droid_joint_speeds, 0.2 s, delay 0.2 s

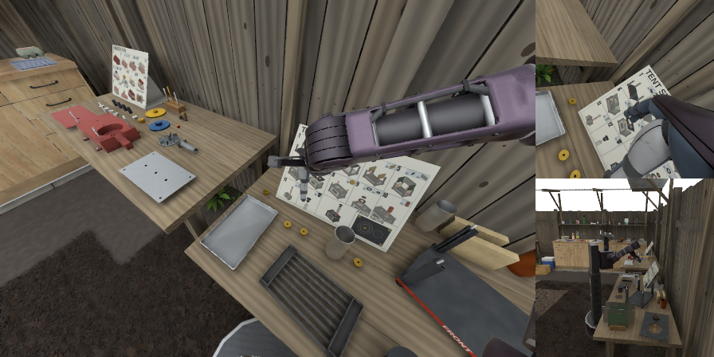R joints 128 29 -117 128 74 -69 101, 445 -36 987, 0 0 -100, 100 0 0, 81, tips 13 -11 103, 20 89 104, 5 90 105, -8 34 56, -18 33 50. Torso joints 585. Base. Head 8 46. Camera 133 11 1308, 69 9 -72, 13 -99 0

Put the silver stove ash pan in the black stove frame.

[0.00, 0.01, 0.00, 0.01, 0.00, 0.00, 0.00, 0.00, 0.000, 0.000, 0.000, 0.000, 0.000, 0.000, 0.000, 0.000, 0.000, 0.000, 0.000, 0.000, 0.000, 0.000, 0.000, 0.000, 0.108, 0.124, 0.16, 0.00, 0.00]
